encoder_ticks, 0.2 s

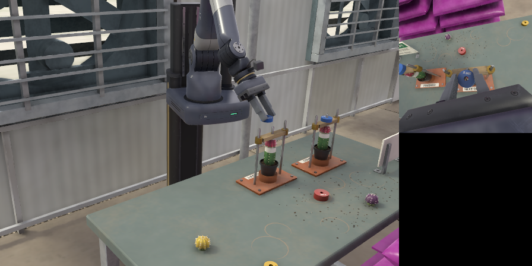R joints 8 27 107 67 26 85, 544 20 219, 58 32 -75, 48 -88 0, 35. Torso joints 528. Camera 1603 -618 646, -86 34 -38, 36 93 3
2141,2352,3271,2815,2338,3020,35,528

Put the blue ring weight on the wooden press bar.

2141,2354,3268,2817,2337,3018,32,528
